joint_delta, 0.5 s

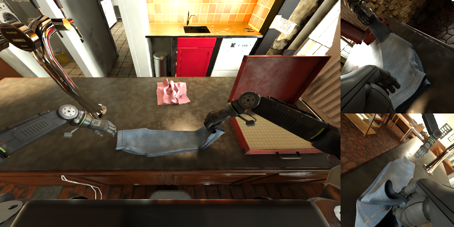R joints 53 65 -65 110 104 -65 -58, 421 -208 149, 0 -1 -100, -4 100 -1, 0, tips 15 47 99, 19 58 105, 3 55 104, -11 53 102, -23 54 92. L joints 38 74 -58 94 114 -62 -82, 416 342 83, 0 0 -100, -9 100 0, 50, tips 12 -8 104, 18 -70 105, 3 -71 106, -11 -71 102, -23 -73 92. Torso joints 933. Base. Head 0 52. Camera 128 0 636, 62 0 -79, 0 -100 0

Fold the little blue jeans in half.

R522467495525459487574500t504525481i498477491m501491496r500501499l500500500 L499500500500501500499499t500500500i500500500m500500500r500500500l500500500 B500500500
